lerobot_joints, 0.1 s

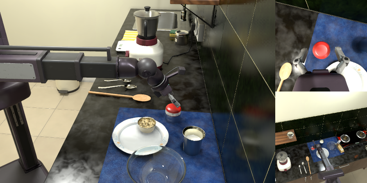R joints -48 108 108 11 -54 162, 565 626 944, 28 54 -79, 89 -46 -1, 70. Torso joints 598. Camera 1145 -29 1523, -66 53 -53, 63 78 0
{"j1.pos": -48.4, "j2.pos": 107.6, "j3.pos": 107.6, "j4.pos": 11.0, "j5.pos": -53.8, "j6.pos": 162.3, "grip.pos": 100, "t1.pos": 598.3}

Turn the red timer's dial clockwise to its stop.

{"j1.pos": -48.5, "j2.pos": 108.7, "j3.pos": 108.8, "j4.pos": 10.6, "j5.pos": -54.6, "j6.pos": 162.5, "grip.pos": 100, "t1.pos": 614.3}
